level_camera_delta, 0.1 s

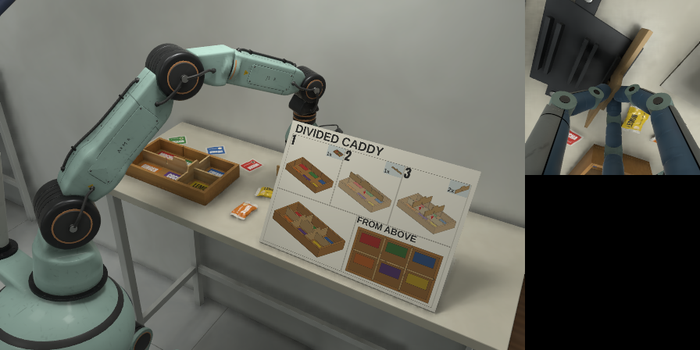R 113 741 1148, 0 100 0, -51 0 -86, 0, tips 0 -10 146, 6 5 145, -5 5 146. Base. Camera 1647, 0 55 83, 100 -1 0

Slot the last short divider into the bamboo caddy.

R500496500500500500517t500522487i479485482m522484482 B500500500
